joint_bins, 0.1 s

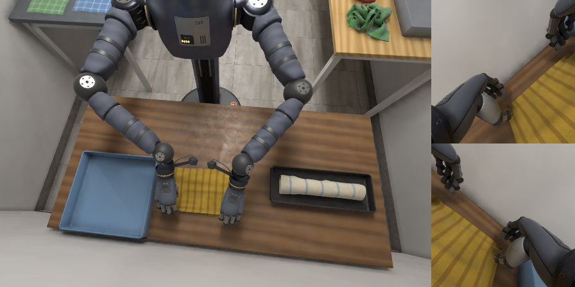R joints 89 18 -111 74 -144 48 -94, 724 -58 58, 28 2 -96, 96 5 28, 39, tips 15 20 124, 21 74 125, 4 74 125, -12 75 121, -27 77 110. L joints 75 30 -87 70 42 -37 47, 748 137 58, 27 -6 -96, -93 23 -28, 40, tips 15 -20 124, 21 -75 125, 4 -74 125, -13 -75 122, -28 -77 110. Torso joints 693. Base. Camera 754 125 877, -32 -4 -95, -4 100 -3

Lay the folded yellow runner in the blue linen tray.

132 130 128 137 145 135 120 133 128 128 128 128 128 128 128 128 128 128 128 128 128 128 128 131 133 127 140 140 113 123 133 128 128 128 128 128 128 128 128 128 128 128 128 128 128 128 128 128 128 128
